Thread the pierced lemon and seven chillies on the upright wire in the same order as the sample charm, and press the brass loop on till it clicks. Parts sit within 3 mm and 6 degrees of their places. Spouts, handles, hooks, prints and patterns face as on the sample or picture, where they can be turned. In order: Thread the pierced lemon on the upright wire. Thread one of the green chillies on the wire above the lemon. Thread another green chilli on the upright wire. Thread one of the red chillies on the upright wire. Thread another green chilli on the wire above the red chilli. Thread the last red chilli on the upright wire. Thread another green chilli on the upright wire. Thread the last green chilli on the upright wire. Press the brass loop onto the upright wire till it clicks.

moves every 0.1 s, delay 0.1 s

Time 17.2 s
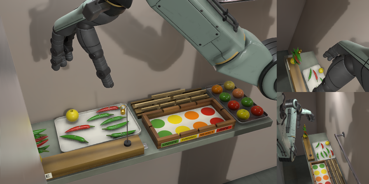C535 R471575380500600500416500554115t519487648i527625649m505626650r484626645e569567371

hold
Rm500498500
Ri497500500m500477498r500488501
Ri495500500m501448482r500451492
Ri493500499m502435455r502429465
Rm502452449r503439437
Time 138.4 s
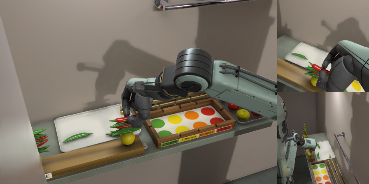C535 R495621394469595492466497594001t522542628i524570631m508554576r487551567e610592372

R499498499t500498500i500502500
R500492499t500494500i499506500m500500501r500500501
R500484500t500495500i499506500m500499506r500498506
R500471500i499504500m500498509r500497509
R498462501i500499500m500499512r500498511
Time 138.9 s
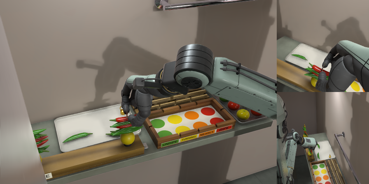C535 R495615394469595492466497594009t522537628i524576631m508553579r487550570e608592372

R490466505499499499500t500502500i500496499m500499507r500499507
R480478509499498498500t500501500i500499500m500500505r500500504
R472503512499498498500t500501500i500499500m500500501
R467527514498498498500t500503499i500498499m500500499r500500499
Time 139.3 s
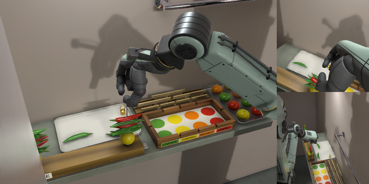C535 R489603396470595490464498593007t522537628i524575630m508552589r487548579e595592372

R467537515498497498500t500499500i500499500m500500501r500500501
R467537515498497498500t500501499i500498499m500501500r500500499
R467538515499497498500t500500501i500501501m500500501r500500501
R468538514499498499500
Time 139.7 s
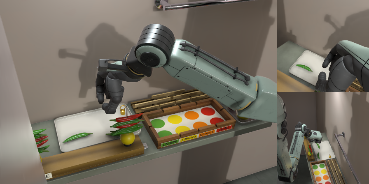C535 R474619403475596485460504592006t522538628i524573630m508552589r487548579e584591374

R472538512499498499500t500500501
R477535511
R484527507
R492518503500500501500
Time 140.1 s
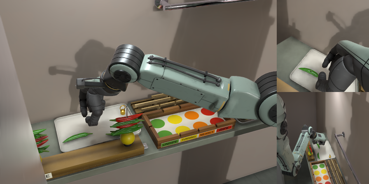C535 R463635408478596483457506590006t522539629i524574631m508552589r487548580e576589377

R498510501
hold
hold
hold
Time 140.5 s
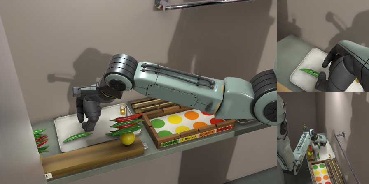C535 R461638408477596483457506590006t522538629i524574631m508552589r487548580e576589377

R497506499
R493512497
R490517496
R489519495500501500500
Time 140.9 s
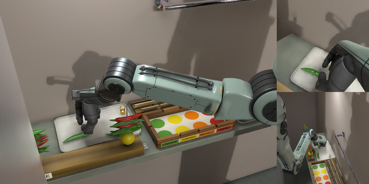C535 R459642408477596483457505590006t522538629i524574631m508552589r487548580e573588377

R492516496
R495511497
hold
R500501500
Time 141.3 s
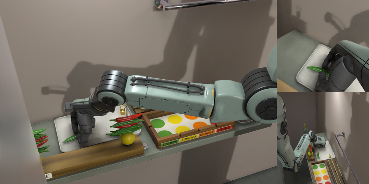C535 R456648406477596484458506591006t522538629i524574631m508552589r487548580e571587377

hold
Rt500502500i500498500
Rt500505500i501495500
hold
Rt500504500i501495500
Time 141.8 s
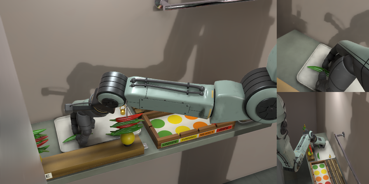C535 R456648406477596484458505591001t522541629i524571631m508552589r487548580e571587377

Rt500499499i500499499
Rt500501498i500497498m500500498r500500498
Rt500502498m500500496r500500496
Rt500504498i500496498
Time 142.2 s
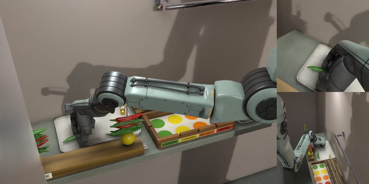C535 R456648406477596484458506591001t522541628i525570631m508552588r487548579e571587377

Rm500500496r500500496
Rt501505498i501495498m500500496r500500497
Rt501503499i501497499m500500496r500500497
R500499500i500498499m500500496r500501497
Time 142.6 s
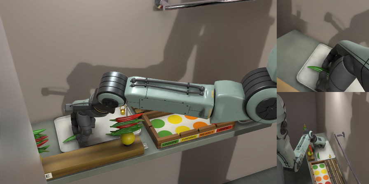C535 R456648406477596484458505591001t522541628i524570631m508552583r487548574e571587377

R502493501t500503499m500501498
R505485501r500501499
R512473500
R519463497500501500500
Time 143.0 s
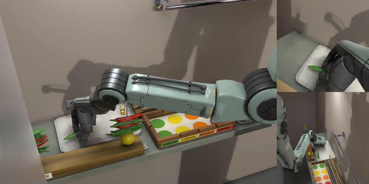C535 R458644406477596484458505591001t522541628i524570631m508553580r487549572e574588376

R525460493500502500500
R528460489501502500500i501496499m500500499r500501499
R530461488501502499500t501504498i501496498m500500498r500501498
R531461488500502499500t501505498i501495498m500500497r500501497
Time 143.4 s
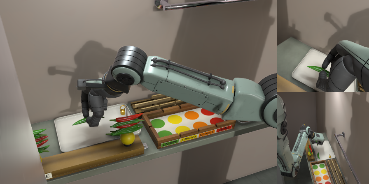C535 R469626403476596486461504592001t522541628i524570631m508553580r487550571e583590374

R531461487500502500500m500501497
R532463487500502500500t501506497i501495497r500501498
R534471487t500506497
R534480487500501499500i501494497m500500499
